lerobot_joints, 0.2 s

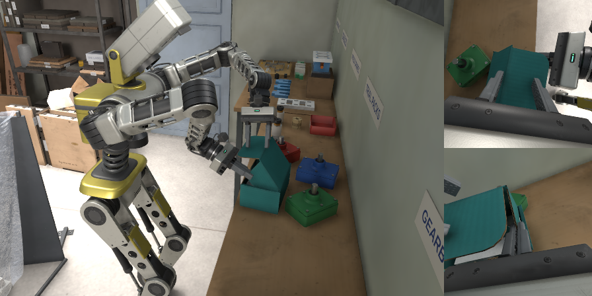R joints 114 1 -133 124 -139 92 149, 452 -66 121, 89 -18 -42, -21 -98 -3, 2. L joints 111 29 -106 95 -58 55 -45, 466 -2 202, 6 -52 -86, -97 17 -17, 53. Torso joints 400. Base. Camera 529 -995 718, -16 87 -47, 98 19 1
{"right_j1.pos": 114.1, "right_j2.pos": 1.2, "right_j3.pos": -133.0, "right_j4.pos": 124.3, "right_j5.pos": -138.6, "right_j6.pos": 92.4, "right_j7.pos": 148.8, "right_grip.pos": 2, "left_j1.pos": 111.2, "left_j2.pos": 29.0, "left_j3.pos": -105.9, "left_j4.pos": 94.6, "left_j5.pos": -58.3, "left_j6.pos": 55.0, "left_j7.pos": -45.4, "left_grip.pos": 48, "t1.pos": 400.0, "forward.pos": 0.0, "left.pos": 0.0, "turn_left.pos": 0.0}

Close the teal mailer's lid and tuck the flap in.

{"right_j1.pos": 114.1, "right_j2.pos": 1.3, "right_j3.pos": -132.9, "right_j4.pos": 124.4, "right_j5.pos": -138.4, "right_j6.pos": 92.2, "right_j7.pos": 148.6, "right_grip.pos": 23, "left_j1.pos": 110.1, "left_j2.pos": 28.6, "left_j3.pos": -106.4, "left_j4.pos": 94.2, "left_j5.pos": -59.4, "left_j6.pos": 53.9, "left_j7.pos": -45.8, "left_grip.pos": 48, "t1.pos": 399.9, "forward.pos": 0.1, "left.pos": 0.0, "turn_left.pos": 0.0}
